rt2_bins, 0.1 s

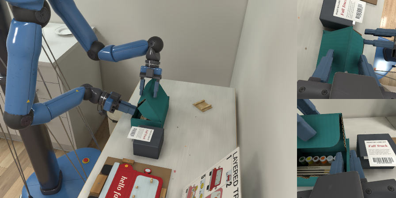R 390 -179 121, 89 -34 -31, -32 -94 12, 17. L 470 -135 171, -22 -45 -87, -93 37 4, 54. Base. Camera 307 -1108 853, 13 80 -59, 99 -17 0

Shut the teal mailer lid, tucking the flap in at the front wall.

0 127 124 128 116 141 138 193 128 128 128 128 128 128 110 128 128 128
